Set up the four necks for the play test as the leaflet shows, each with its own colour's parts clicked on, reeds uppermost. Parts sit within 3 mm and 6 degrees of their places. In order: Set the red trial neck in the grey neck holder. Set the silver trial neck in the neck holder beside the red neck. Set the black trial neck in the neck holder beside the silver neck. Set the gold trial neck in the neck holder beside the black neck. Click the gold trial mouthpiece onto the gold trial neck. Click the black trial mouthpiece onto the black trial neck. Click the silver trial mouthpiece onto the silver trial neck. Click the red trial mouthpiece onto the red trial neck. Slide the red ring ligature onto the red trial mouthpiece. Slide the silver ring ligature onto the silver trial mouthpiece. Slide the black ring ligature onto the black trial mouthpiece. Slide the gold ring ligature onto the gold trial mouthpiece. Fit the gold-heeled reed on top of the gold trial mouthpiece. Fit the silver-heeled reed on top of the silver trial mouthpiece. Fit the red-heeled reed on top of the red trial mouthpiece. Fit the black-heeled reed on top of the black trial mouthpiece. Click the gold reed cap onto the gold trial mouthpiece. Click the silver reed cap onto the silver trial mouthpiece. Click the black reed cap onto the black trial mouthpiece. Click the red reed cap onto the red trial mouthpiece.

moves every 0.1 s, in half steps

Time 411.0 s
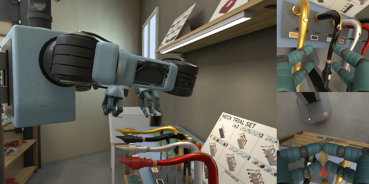C504 R472537450483598493464500593000t519491608i519507607m481511610r481490608e526498388 L515534471528587459526452416034t518525631i519475631m481475631r481525631e429503509

B456455453
B459458457
B463461460
B467465464
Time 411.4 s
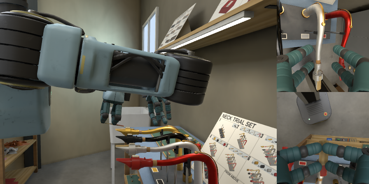C504 R475537416482598495477500597000t519491608i519507607m481511610r481490608e521498349 L520534431522587456514452413034t518525631i519475631m481475631r481525631e440503481

B472470469
B476475475
B482480480
B487485485
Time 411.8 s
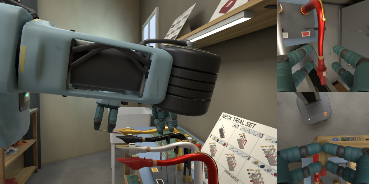C504 R475537392482598497486500599000t519491608i519507607m481511610r481490608e515498326 L521534403518587454506452412034t518525631i519475631m481475631r481525631e445503464

B492491491
hold
hold
hold
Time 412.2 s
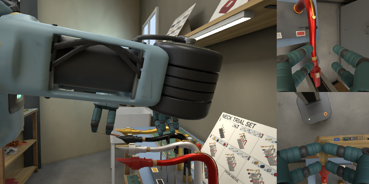C504 R475537388481598497488500599000t519491608i519507607m481511610r481490608e514498321 L521534399517587454505452412034t518525631i519475631m481475631r481525631e446503460

hold
hold
hold
hold
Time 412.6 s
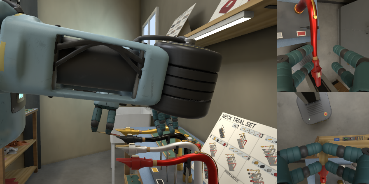C504 R475537389482598497488501599000t519491608i519507607m481511610r481490608e514498321 L521534400517587453505452412034t518525631i519475631m481475631r481525631e446503460

hold
hold
R503510499 L501524498t500499500m500501500
R506524500503500499500 L501550496t500497499i500505499m500506499r500495499
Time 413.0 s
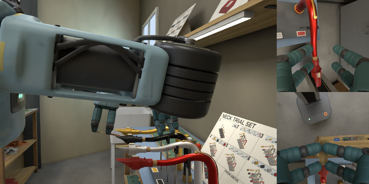C504 R475538389482598497488501599000t519491608i519507607m481511610r481490608e514498321 L521535399517587453504452412034t518525631i519475631m481475631r481525631e446504460

R511536499 L502576492t500497500i500503500m500503500r500497500
R513544500 L503586490503502499500i500504499m500504499r500496499
R515548499503500499500 L504580489i500500501m500500501r500499501
R515548500503500497500 L505566485t500498499i500504499m500505499r500496499
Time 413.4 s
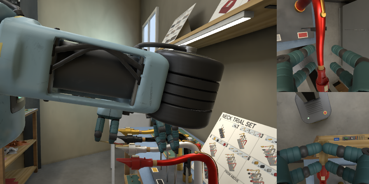C504 R477545389482598498488500599000t519491608i519507607m481511610r481490608e514501319 L522549398517587454504453412028t518522631i519479630m481479631r481521630e445509459

R513544500 L504548482t501500500i500499501m500499500r500502501
R511536499503498497500 L504536482m500499500r500501500
R507524498 L502520488t500501501r500502501
Li500499500
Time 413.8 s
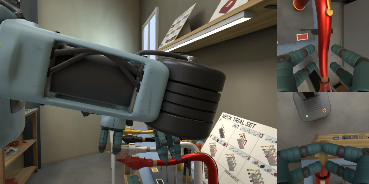C504 R479552389483599500487498599000t519491608i519507607m481511610r481490608e513504318 L523556396517587454503453412028t519522631i519478631m481479631r481522631e446512457

hold
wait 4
R496498499
hold
L496498499
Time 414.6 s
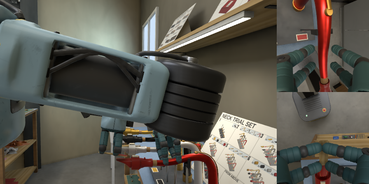C504 R479552389484599500487498599000t519491608i519507607m481511610r481490608e513504318 L523556395517587454503453412028t518523631i519478631m481478631r481522631e446512457

hold
hold
hold
Lt500495500i500505500m500505500r500495500
L499500497
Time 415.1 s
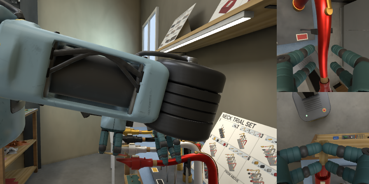C504 R479552389484599500487498599000t519491608i519507607m481511610r481490608e513504318 L523556396517587454503453412028t518522631i519478631m481478631r481522631e446512457

L499500497499500502500t500495500r500495500
Lt500494500i500505500m500505500r500495500
Lt500495500i500505500m500505500r500495500
Lt500497500r500495500
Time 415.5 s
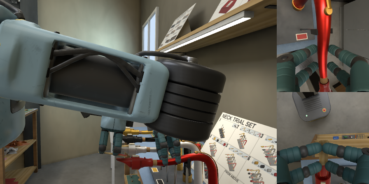C504 R479552389484599500487498599000t519491608i519507607m481511610r481490608e513504318 L523556395516587454504453412016t518516632i519484631m481484631r481516631e446512456

Lt500500499i500499500m500499500r500497500
Lt500493497i500509497m500508497r500492497
R503504499 Lt500487495i500517493m500517493r500484493
R507508498 Lt500483493i500524489m500524489r500478489
R511510499501500498500
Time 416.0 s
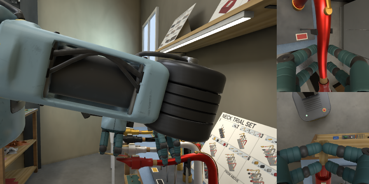C504 R480553389484599500487498599000t519491608i519507607m481511610r481490608e513504317 L523556395516587454504453412013t518514631i519485631m481486631r481514631e446512456

R515510500 Lm500522489
R518508502501500496500
R521506500500500494500 Lt500485494
R523504501
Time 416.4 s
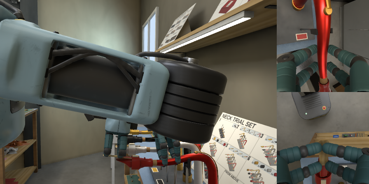C504 R483554390486599500487498599000t519491608i519507607m481511610r481491608e513504317 L523556395516587454504453412013t518514631i519485631m481486631r481513631e446512456

R521504500499500496500
hold
R506502500501500498500
hold
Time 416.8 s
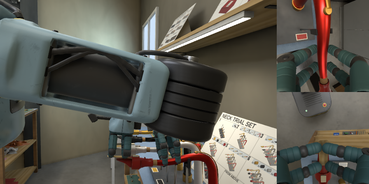C504 R486554390488599500487498599000t519491609i519507607m481511610r481490608e514504317 L523556395516587454504453412013t518514631i519485631m481486631r481513631e446512456

hold
hold
Rm500495497 Lt500483493i500526487m500525487r500476488
R501500498t500499499i500503500m500498497r500500499 Lt500482492i500528485m500527486r500474486
Rt500493500i500509501m500504499r500494500 Lm500527485
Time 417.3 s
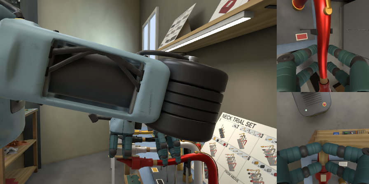C504 R486555390488599500487498599001t519491608i519508607m481511609r481490608e514504317 L523556395516587454504453412013t518514631i519485631m481486631r481513631e446512456

R496502499t500489501i500513502m500508500r500490501
R461508496497500501500t500490501m500509501
R425514493495502503500t500492500
R401512487t500498500
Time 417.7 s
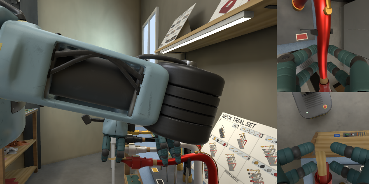C504 R479556389487599499487500599024t519479609i519519609m481519609r481481609e513505318 L523556395516587454504453412013t518514631i519485631m481486631r481513631e446512456

R402504485e493508523
R429500479
R462498475499500502500
R496498473
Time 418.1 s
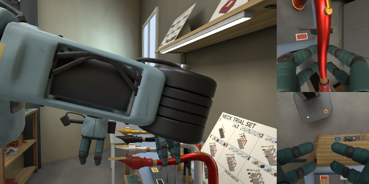C504 R468557386487599498488500599024t519480609i519520609m481520609r481480609e512506321 L523556395516587454504453412013t518514631i519485631m481486631r481513631e446512456

R517500474
R526500483
R532500493
R534500500
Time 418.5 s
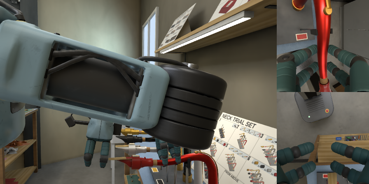C504 R472557383486599498488500599024t519480609i519520609m481520609r481480609e513506316 L523556395516587454504453412013t518514631i519485631m481486631r481513631e446512456

R533500502
R528500503
R525500502 L496498499
R518500502 L494498500
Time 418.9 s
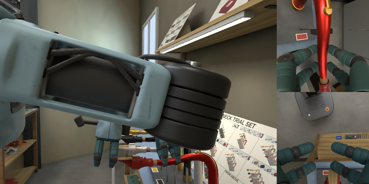C504 R478557384486599498488500599024t519480609i519520609m481520609r481480609e514506314 L523556395516587454504453412013t518514631i519485631m481486631r481513631e446512456

R514500502 L492498499
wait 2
R503500499
Rm500500499
hold
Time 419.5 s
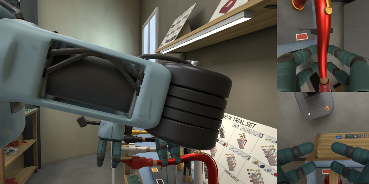C504 R479557384486599498487500599024t519480609i519520609m481520609r481480609e514506314 L523556395516587454504453412013t519514631i519485631m481486631r481513631e446512457

R500498500 Lt500486494i500522489m500521490r500479490
R490498499 L496498499t500495498i500508497m500507497r500493497
R482498498m500499500 L498498499t500501500i500499500m500499500r500501500
R480498498 Lt500503500i500497500m500497500r500503500
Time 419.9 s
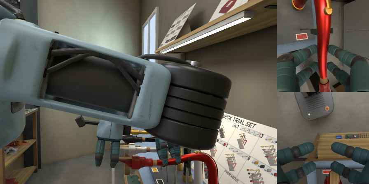C504 R478557384486599498487500599024t519480609i519520609m481520609r481480609e514506314 L523556395516587454504453412016t519516631i519484631m481485631r481515631e446512456

R484498497 L497496501t500505500i500495500m500495500r500505500
R478492495 L496480507t500508500i500492500m500492500r500509500
R466484493t500501500i500499500r500501500 L493460517i500494500r500507500
R447470487m500499500 L491432520t500504500i500497500m500496500
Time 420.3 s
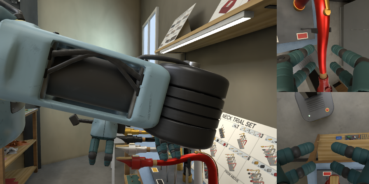C504 R474555383486599498488500599023t519480609i519520609m481520609r481481609e513506315 L523552397516587454504453412030t519523631i519477631m481478631r481522631e446511457

R437456482 L489412520t500501500
R431450478 L492404512
R438454476 L494414504
R458472480 L497442501500500500500
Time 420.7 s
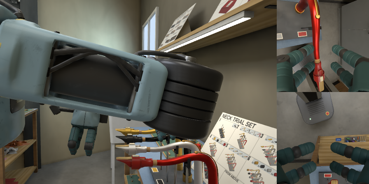C504 R464548381487599498488500599022t519481609i519519609m481519609r481481609e513504319 L521539399517587454504453412031t519524631i519477631m481477631r481523631e446505460

R478486489
hold
hold
hold
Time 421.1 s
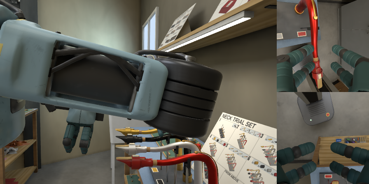C504 R462546379486599498488500599022t519481609i519519609m481519609r481481609e513504319 L522535400516587454504453412031t519524631i519477631m481477631r481523631e446503460

hold
B503505505
B509514513
B515525523
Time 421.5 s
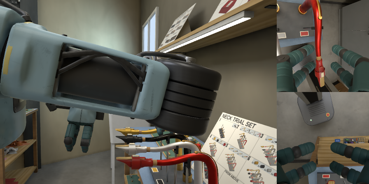C504 R461546381486599498486500599022t519481609i519519609m481519609r481481609e514504324 L521535402517587455505453412031t519524631i519477631m481477631r481523631e445504463

B520534532
B524542540
B528549546
B531554551
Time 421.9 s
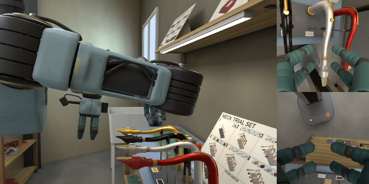C504 R459547413487599496473500596022t519481609i519519609m481519609r481481609e518504356 L515535441523587457517453414031t519524631i519477631m481477631r481523631e434504486

B532558554
B533559556
B533558555
B531556553
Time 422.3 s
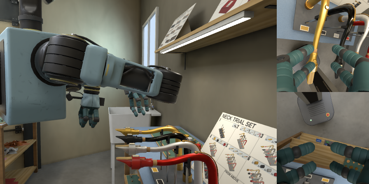C504 R451546444487599494460500592022t519481609i519519609m481519609r481481609e518504401 L503535481529587460529453417031t519524631i519477631m481477631r481523631e413504517

L497498495 B529552549
B526545543
B522537536
B517529527
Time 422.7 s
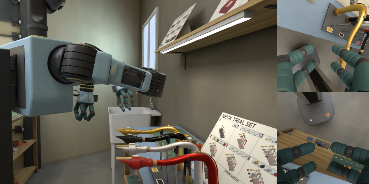C504 R439547474489599492447501585022t519481609i519519609m481519609r481481609e512504438 L485535518534587465540452422031t519524631i519477631m481477631r481523631e393504539

B511519518
B505509509
B504503505
B509503507
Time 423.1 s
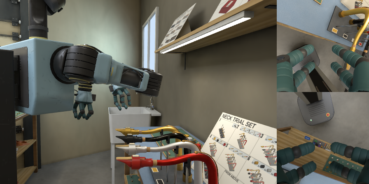C504 R437546479489599492445500583022t519481609i519519609m481519609r481481609e510504447 L481535523535587466542453423031t519524631i519477631m481477631r481523631e388503544

B518506514
B526510522
B534514529
B540517534
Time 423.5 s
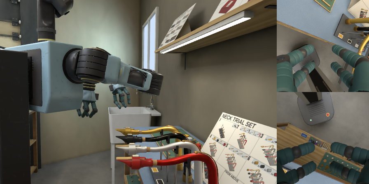C504 R437546493489599491439500579022t519481609i519519609m481519609r481481609e512504464 L479535541537587468548453426031t519524631i519477631m481477631r481523631e385504553

B545520538
B548521542
B551522545
B553523547
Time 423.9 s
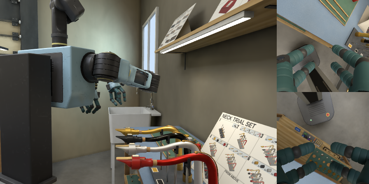C504 R435546519490599490430500571022t519481609i519519609m481519609r481481609e512504498 L470535572541587474557453433031t519524631i519477631m481477631r481523631e375504571

B554524547
B553524546
B552523544
B549521542
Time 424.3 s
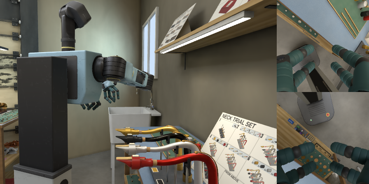C504 R428547547492599489421500561022t519481609i519519609m481519609r481481609e508504537 L456535604544587479565453441031t519524631i519477631m481477631r481523631e362504590

B544519538
B538516534
B532513528
B525510522
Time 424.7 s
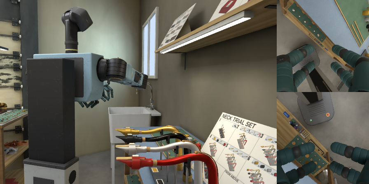C504 R422547565493599488415501553022t519481609i519519609m481519609r481481609e501504565 L444535624546587483570452447031t519524631i519477631m481477631r481523631e351504603

B518507515
B510504508
hold
hold
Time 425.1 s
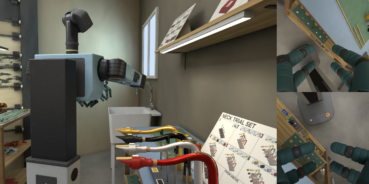C504 R420547569493599488414501551022t519481609i519519609m481519609r481481609e499504573 L441535629547587484572452449031t519524631i519477631m481477631r481523631e347504607

hold
hold
hold
hold
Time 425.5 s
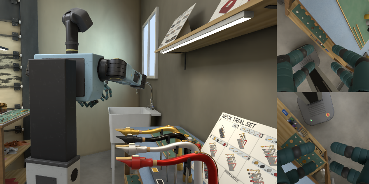C504 R420546569493599488414500552022t519481609i519519609m481519609r481481609e499504572 L442535628546587484572453449031t519524631i519477631m481477631r481523631e348504607

hold
hold
hold
R521498519496512518500
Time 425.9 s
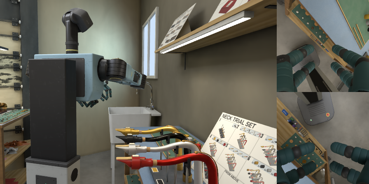C504 R420546569493599488414500552022t519481609i519519609m481519609r481481609e499504572 L441535628547587484572453449031t519524631i519477631m481477631r481523631e347504607

R545498544493524535500
R577504567492536552500
R601512572493542554500
R621524568495544547500
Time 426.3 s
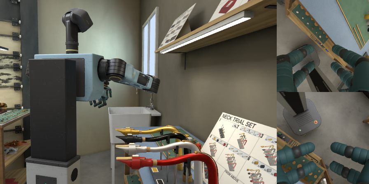C504 R432547580462592487430480569022t519481609i519519609m481519609r481481609e518509558 L442535629547587484572453449031t519524631i519477631m481477631r481523631e347504607

R630534561497544535500
R633542549498542525500
R635546537499542516500
R637552525499538508500
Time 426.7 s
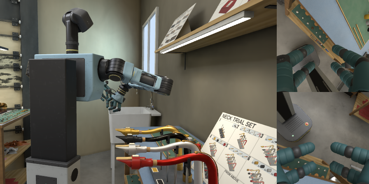C504 R455554589446584498453472584022t519481609i519519609m481519609r481481609e533509534 L442535628547587484572453449031t519524631i519477631m481477631r481523631e347504607

R641554514497536501500
R640554503497532497500
R640552495498532493500
R637550485497528489500
